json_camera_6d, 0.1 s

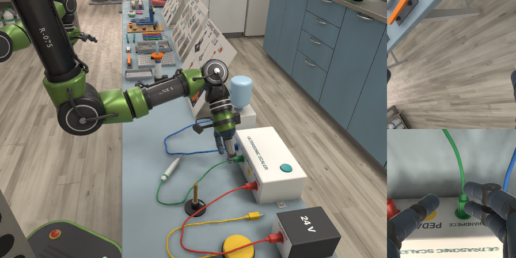R 99 72 885, 14 78 61, -24 -57 79, 25, tips 0 -22 146, 12 21 147, -12 21 146. L -487 -342 1348, 21 37 90, -40 88 -27, 126, tips 0 75 145, 12 -74 147, -12 -74 147. Base. Camera 664, 1 -81 -58
{"right": {"position": [0.099, 0.072, 0.885], "rotation": [-0.960, 0.261, -0.106, -0.241, -0.568, 0.787], "gripper": 0.025, "thumb": [0.000, -0.022, 0.146], "index": [0.012, 0.021, 0.147], "middle": [-0.012, 0.021, 0.146]}, "left": {"position": [-0.487, -0.342, 1.348], "rotation": [0.892, 0.308, -0.331, -0.402, 0.875, -0.269], "gripper": 0.126, "thumb": [0.000, 0.075, 0.145], "index": [0.012, -0.074, 0.147], "middle": [-0.012, -0.074, 0.147]}, "base": [0.000, 0.000, 0.000]}

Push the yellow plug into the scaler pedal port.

{"right": {"position": [0.111, 0.105, 0.837], "rotation": [-0.966, 0.246, -0.079, -0.210, -0.571, 0.794], "gripper": 0.026, "thumb": [0.000, -0.022, 0.146], "index": [0.012, 0.021, 0.147], "middle": [-0.012, 0.021, 0.146]}, "left": {"position": [-0.487, -0.342, 1.348], "rotation": [0.892, 0.308, -0.331, -0.402, 0.875, -0.269], "gripper": 0.126, "thumb": [0.000, 0.075, 0.145], "index": [0.012, -0.074, 0.147], "middle": [-0.012, -0.074, 0.147]}, "base": [0.000, 0.000, 0.000]}
